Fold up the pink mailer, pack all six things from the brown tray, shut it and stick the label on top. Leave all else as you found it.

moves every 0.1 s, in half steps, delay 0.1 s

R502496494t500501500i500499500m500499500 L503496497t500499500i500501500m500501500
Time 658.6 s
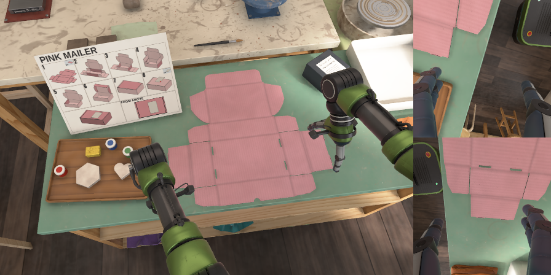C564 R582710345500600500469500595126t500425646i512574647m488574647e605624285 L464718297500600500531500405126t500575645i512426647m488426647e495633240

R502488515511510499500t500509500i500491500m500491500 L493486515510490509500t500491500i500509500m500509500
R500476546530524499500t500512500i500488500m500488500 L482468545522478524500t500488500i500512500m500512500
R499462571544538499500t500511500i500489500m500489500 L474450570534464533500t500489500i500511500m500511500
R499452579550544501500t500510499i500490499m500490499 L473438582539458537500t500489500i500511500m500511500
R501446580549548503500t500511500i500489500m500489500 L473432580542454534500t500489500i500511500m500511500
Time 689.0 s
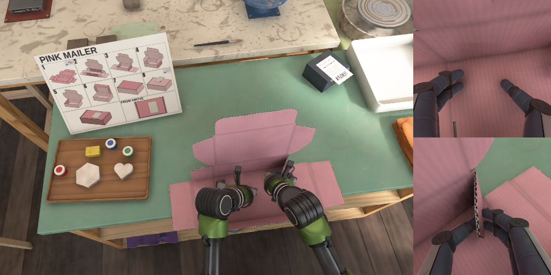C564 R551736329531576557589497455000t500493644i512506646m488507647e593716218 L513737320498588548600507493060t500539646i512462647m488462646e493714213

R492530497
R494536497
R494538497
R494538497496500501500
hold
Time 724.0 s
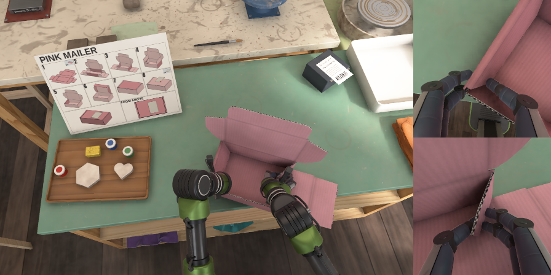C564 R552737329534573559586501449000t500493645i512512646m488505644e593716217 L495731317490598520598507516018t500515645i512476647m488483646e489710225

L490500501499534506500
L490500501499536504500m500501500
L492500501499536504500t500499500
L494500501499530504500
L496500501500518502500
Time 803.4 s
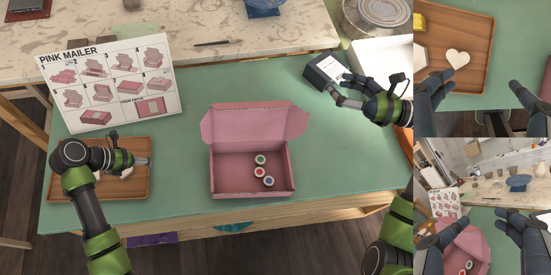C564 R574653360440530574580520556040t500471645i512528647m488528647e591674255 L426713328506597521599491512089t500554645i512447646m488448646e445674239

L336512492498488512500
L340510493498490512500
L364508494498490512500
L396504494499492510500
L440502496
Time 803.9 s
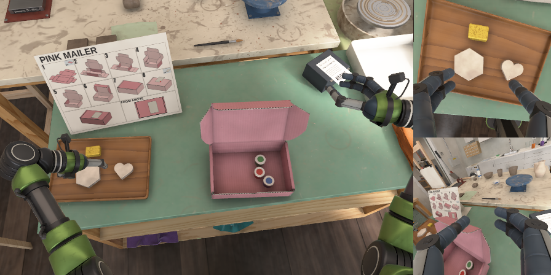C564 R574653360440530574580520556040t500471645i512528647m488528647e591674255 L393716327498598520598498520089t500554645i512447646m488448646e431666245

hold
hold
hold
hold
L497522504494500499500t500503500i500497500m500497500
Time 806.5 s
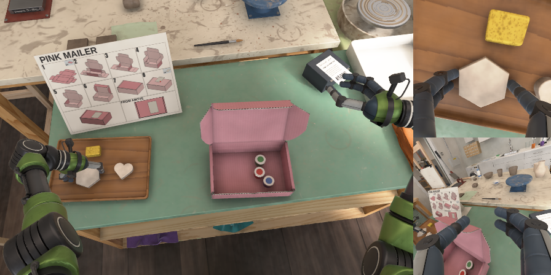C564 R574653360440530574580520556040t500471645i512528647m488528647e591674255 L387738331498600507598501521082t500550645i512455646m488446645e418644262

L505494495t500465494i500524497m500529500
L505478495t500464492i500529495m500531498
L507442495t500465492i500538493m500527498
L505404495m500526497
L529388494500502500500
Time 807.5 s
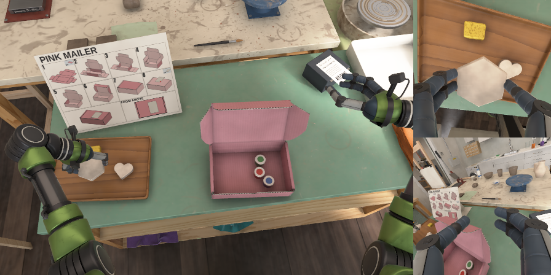C564 R574653360440530574580520556040t500471645i512528647m488528647e591674255 L403715331498600507598501518073t500544645i512454647m488453647e433663251

L650490496500508498500
L648492495500508500500
L648492495500508500500
L648492495500508498500
L648492495500508498500
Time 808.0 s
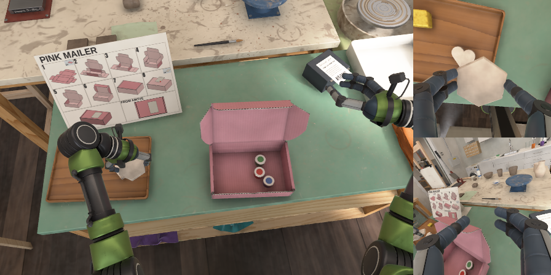C564 R574653360440530574580520556040t500471645i512528647m488528647e591674255 L436713331498600507599501512073t500544645i512454647m488453647e449672245

L648490495500508498500
L648492495500506498500
L648492495500506498500
L646496491500506498500
L647498487
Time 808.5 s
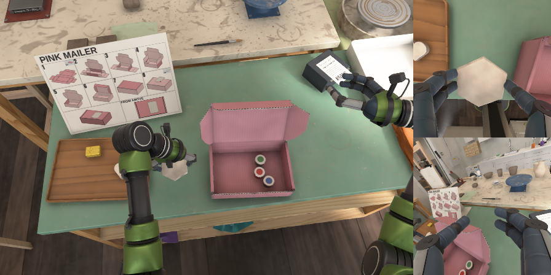C564 R574653360440530574580520556040t500471645i512528647m488528647e591674255 L470712330499600507600500506073t500544645i512454647m488453647e461675241

L645500483
L646502481
L640516480
L630538481
L597574485
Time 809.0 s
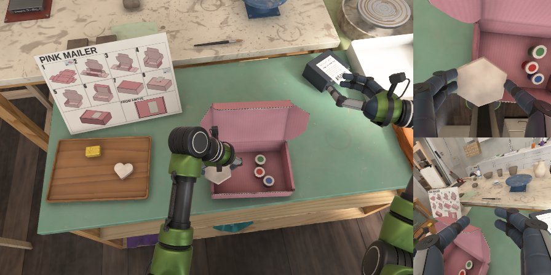C564 R575653360440530574580520556040t500471645i512528647m488528647e591674255 L505713327499600507600500504073t500544645i512454647m488453647e473676239

L554608489
L519610494
L501586496
L496552497
L496532497t500467493i500533494m500524497
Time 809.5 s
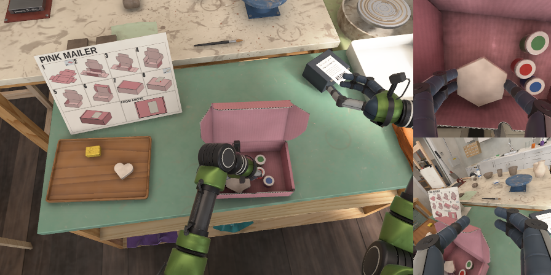C564 R575653360440530574580520556040t500471645i512528647m488528647e591674255 L516732325500600506600500504073t500544645i512454647m488453647e475676237

L498522498t500484499i500517499m500512500
L498516498t500501500i500500501m500500501
Lt500501500i500498500m500498500
Lt500502500i500497500m500497500
Lt500503500i500497500m500496500
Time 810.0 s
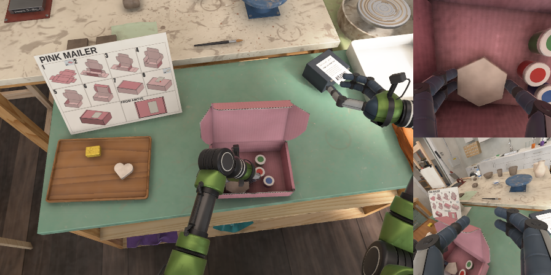C564 R575653360440530574580520556040t500471645i512528647m488528647e591674255 L516738325500600507600500504077t500546645i512451647m488452647e475676237

Lt500510500i500492500m500491500
Lt500514500i500490500m500486500
Lt500511500i500493499m500485499
L498500498t500505500m500488498
L498470498m500496499
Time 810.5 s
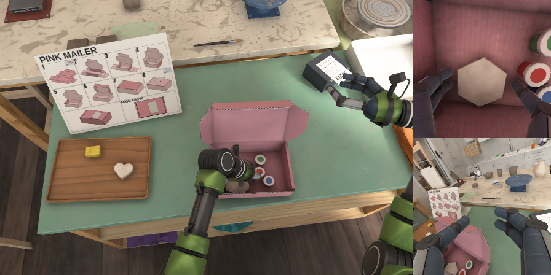C564 R575653360440530574580520556040t500471645i512528647m488528647e591674255 L516738325500600507600500504100t500559645i512442647m488439647e475676237

L498416498m500505500
L486374500m500507501
L461364503
L423392506t500490500i500510500m500507500
L383432513t500486500i500513500m500512500
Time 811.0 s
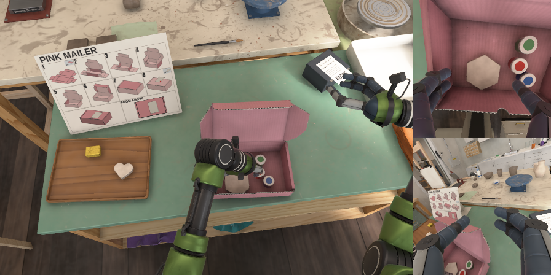C564 R575653360440530574580520556040t500471645i512528647m488528647e591674255 L513720326500600507600499504101t500560645i512442646m488440646e475676237

L355468517t500487500i500513500m500512500
L342486519500500502500t500494500i500506500m500513500
L340494519504498503500t500495500i500506500m500505500
L342498521510496503500m500505500
L344502524516492504500t500495500
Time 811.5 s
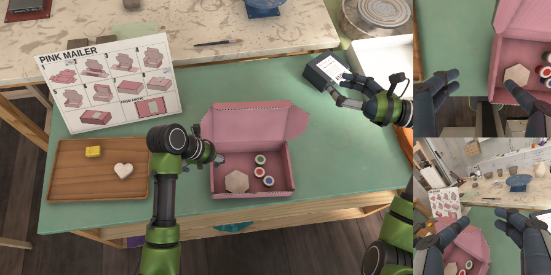C564 R574653360440530574580520556040t500471645i512528647m488528647e591674255 L480711330500600509600500505072t500545645i512456646m488456646e463675240

L345504526522490505500t500486499i500510500m500510500
L345506528524488505500t500500501i500500501m500502500
L345506528524488505500
L345506530524488505500i500496500
L345506530526488505500t500503500
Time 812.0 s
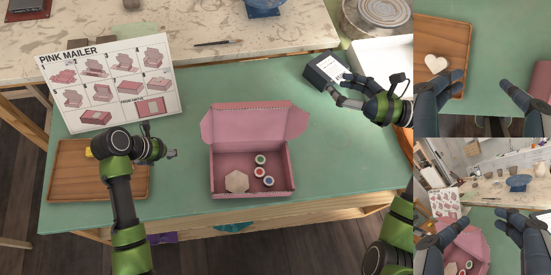C564 R574653360440530574580520556040t500471645i512528647m488528647e591674255 L445713337496597524599501513064t500541646i512459647m488460646e453675240

L345506530526488505500
L345506528526488505500
L347506528526488505500
L347506528526488505500
L361506526524490505500
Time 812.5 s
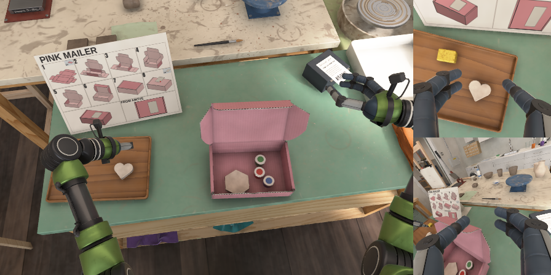C564 R574653360440530574580520556040t500471645i512528647m488528647e591674255 L414714344491591540598500521067t500543646i512458646m488459646e443671242

L386502521520490505500
L423502514
L461498505506496503500
L488498500
hold
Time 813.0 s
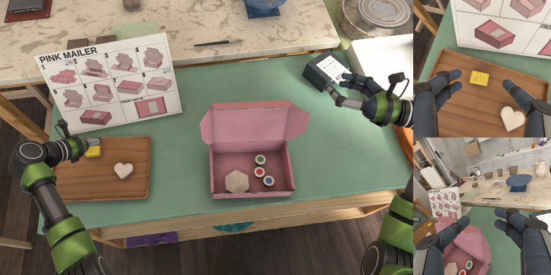C564 R574653360440530574580520556040t500471645i512528647m488528647e591674255 L390715349486585550596500527067t500543646i512458646m488459646e432666246

hold
hold
hold
L497522504494500497500
L497546510488500496500
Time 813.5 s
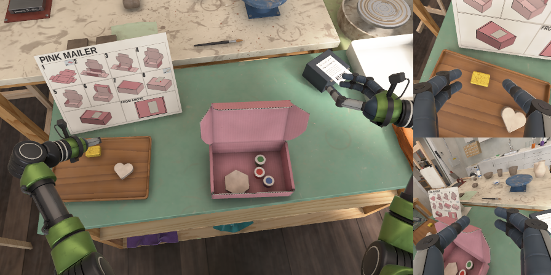C564 R574653360440530574580520556040t500471645i512528647m488528647e591674255 L390715349486585550596500527067t500543646i512458646m488459646e432665247

L494564513484500496500
L494568513484500496500
L495568509486500496500
L497564506490500497500
L500554500494500499500
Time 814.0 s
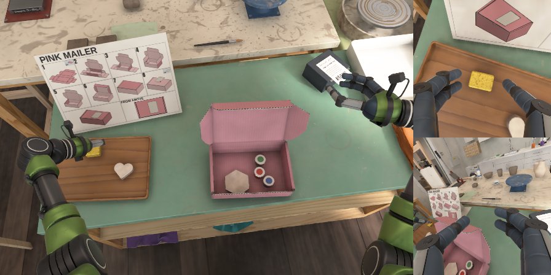C564 R574653360440530574580520556040t500471645i512528647m488528647e591674255 L389729352489590542596500527067t500543646i512458646m488459646e427657255

L500540498
L503522496
hold
Lt500495500i500505500m500505501
hold
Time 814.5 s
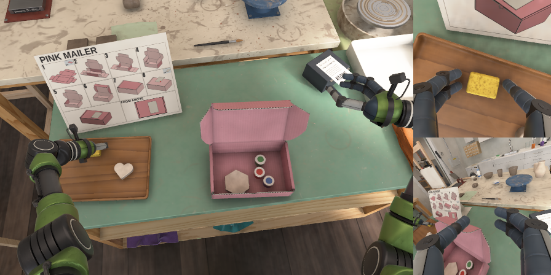C564 R574653360440530574580520556040t500471645i512528647m488528647e591674255 L388736353488591539596501527067t500543646i512458646m488459646e423647262

Lt500495500i500505500
Lt500495500i500505500m500505501
Lt500495500i500505500m500505501
Lt500495500i500505500
Lt500495500i500505500m500500501
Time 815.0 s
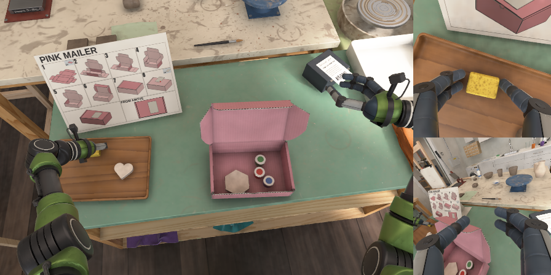C564 R574653360440530574580520556040t500471645i512528647m488528647e591674255 L388737353487591539596502527054t500535646i512466647m488461646e423647263

Lt500495500i500505500
Lt500494500i500505500
Lt500488497i500509499m500510500
Lt500477492i500519495m500521497
Lt500468486i500528491m500530494
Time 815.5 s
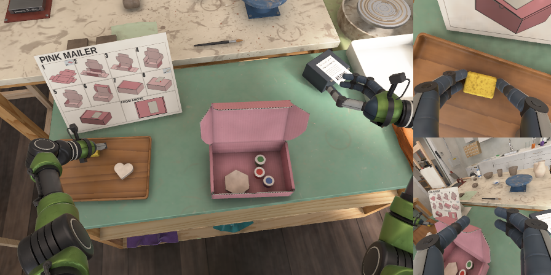C564 R574653360440530574580520556040t500471645i512528647m488528647e591674255 L388737353487591539596502527048t500529645i512468647m488461646e423647263

Lt500471487i500530490m500526494
Lt500471487i500532489m500527494
Lt500471488
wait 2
L507496495
L507480495
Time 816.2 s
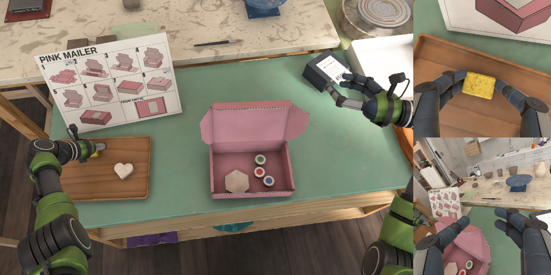C564 R574653360440530574580520556040t500471645i512528647m488528647e591674255 L388737353488591539596502527044t500527644i512467647m488464645e423647263

L507446495
L505408495
L522392489500502498500
L557398479500504498500
L594422472500508500500
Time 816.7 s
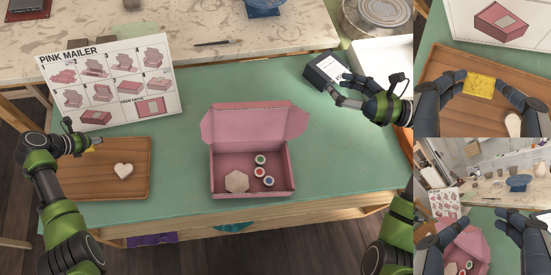C564 R574653360440530574580520556040t500471645i512528647m488528647e591674255 L391722352489591539596500526044t500527644i512468647m488465646e428657256

L626452466500510500500
L640476464500510500500
L646488461500510500500
L647492459500510498500
L647492459500512498500
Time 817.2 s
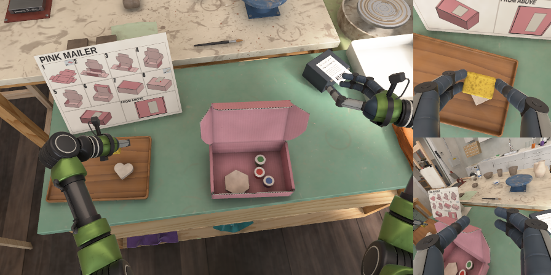C564 R574653360440530574580520556040t500471645i512528647m488528647e591674255 L422713344492591540598500519044t500527644i512468647m488465646e447673241

L644492461500512498500
L644492461500512500500
L644492461500512500500
L644492461500512498500
L644492463500510498500
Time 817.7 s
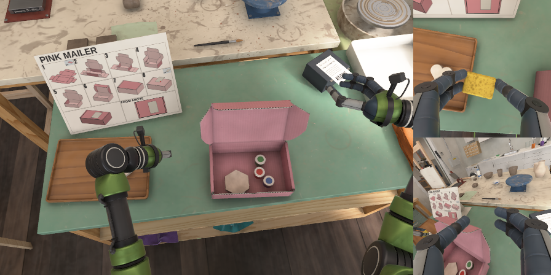C564 R574653360440530574580520556040t500471645i512528647m488528647e591674255 L455711336495591540599501510044t500527644i512468647m488465646e459679229

L646494467500510498500
L646496477500508498500
L647498489500508498500
L647500505
L647504517
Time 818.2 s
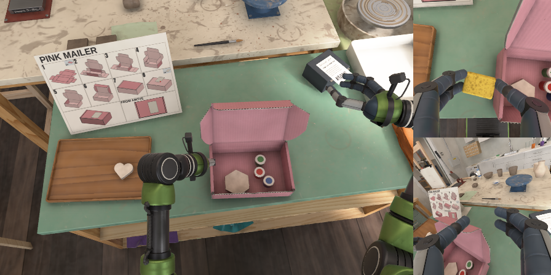C564 R574653360440530574580520556040t500471645i512528647m488528647e591674255 L485711331498591541600500505044t500527644i512468647m488465646e465681224

L641514529
L628536537
L599568543t500471489i500532489
L556602546
L519610541
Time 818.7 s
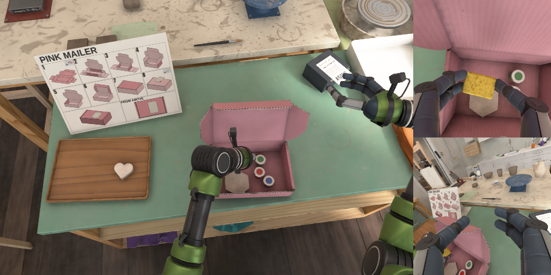C564 R575653360440530574580520556040t500471645i512528647m488528647e591674255 L513719339498592540600500504044t500527644i512468647m488465646e473678232

L501588524
L494558511
L494536501
L496524499t500483495i500518495m500514498
L498516498500500500500t500498500i500502500m500501500
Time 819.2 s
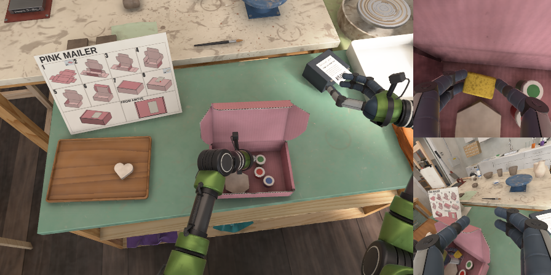C564 R574653360440530574580520556040t500471645i512528647m488528647e591674255 L514735344499591540600500504044t500528644i512468647m488465646e475676237

L498510500t500501500i500499500m500499500
Lt500502500i500497500m500497500
Lt500503500i500497500m500497500
Lt500509500i500493500m500493500
Lt500513500i500493500m500489501
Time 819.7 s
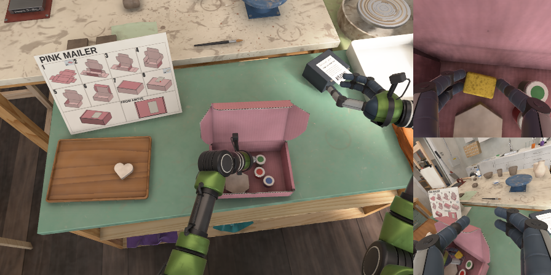C564 R575653360440530574580520556040t500471645i512528647m488528647e591674255 L514737344498591540600500504051t500532645i512465647m488463646e475676238

Lt500510500i500495500m500488501
Lm500489501
L497476494m500491501
L498428488m500493500
L491384475m500501500
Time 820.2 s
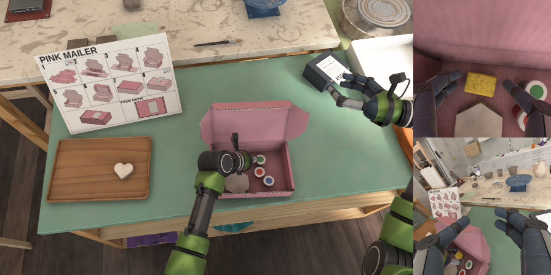C564 R575653360440530574580520556040t500471645i512528647m488528647e591674255 L514733344498591540600500504071t500543645i512459647m488449647e475676237

L477368457m500507500
L447388445t500504501i500495500m500505500
L404424447
L369460456
L351484464498498500500t500501500
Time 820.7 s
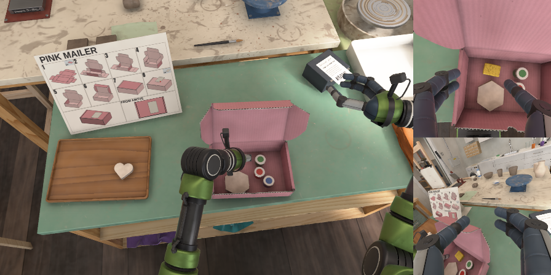C564 R575653360440530574580520556040t500471645i512528647m488528647e591674255 L500711334499591541600500504074t500546646i512455647m488454647e470680227

L346494474498494500500
L345500480494486499500
L344504489490476499500
L343510495486464498500
L344514504484458496500
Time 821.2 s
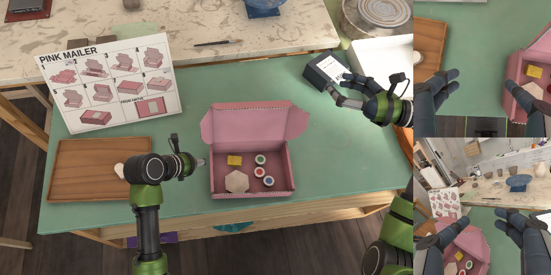C564 R574653360440530574580520556040t500471645i512528647m488528647e591674255 L469711330496593537599498514075t500546646i512454647m488454647e464681223

L344514506484454496500
L346514508484454496500
L346514508484454496500
L358512505486458496500
L382508505488466498500
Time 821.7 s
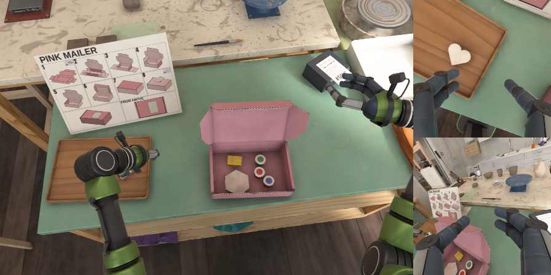C564 R574653360440530574580520556040t500471645i512528647m488528647e591674255 L435715332490597523588498547075t500546646i512454647m488454647e456679230

L419506501492476499500
L458502500
hold
hold
hold
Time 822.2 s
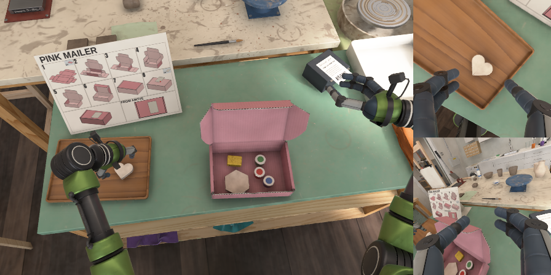C564 R574653360440530574580520556040t500471645i512528647m488528647e591674255 L421716332489598517581500558075t500546646i512454647m488454647e450676235

L500498498
L498504500500490500500t500495500i500505500m500505500
L496516501499470496500
L494526503497454494500t500496500
L494530503495444491500t500493499i500505499m500506499
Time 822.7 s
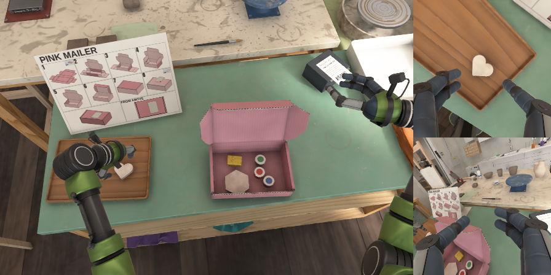C564 R574653360440530574580520556040t500471645i512528647m488528647e591674255 L421718333488598515575499567067t500542646i512458647m488458647e450676235

L494532503495440493500t500499500i500501500m500501500
L494534503497440494500t500501500
L494534503497440494500
L494534503497440492500
L494536503497442492500
